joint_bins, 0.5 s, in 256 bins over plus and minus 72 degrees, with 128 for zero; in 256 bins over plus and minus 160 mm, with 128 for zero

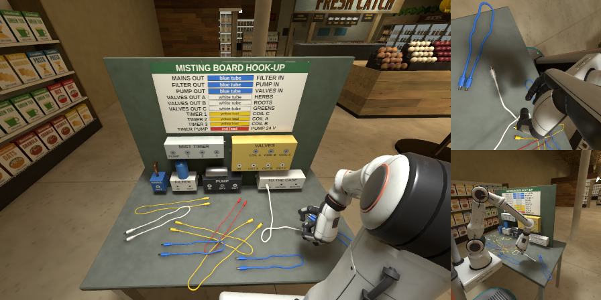R joints 34 9 124 -11 74 95, 423 -153 901, 44 48 -76, -81 -17 -57, 10, tips 24 44 155, 25 90 157, 9 62 105, -14 57 94, -30 56 85. Torso joints 502. Base. Camera 27 159 1584, 81 3 -59, 4 -100 0

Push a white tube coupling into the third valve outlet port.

108 146 113 89 141 192 20 128 128 128 128 128 128 128 128 128 128 128 128 128 128 128 128 128 128 128
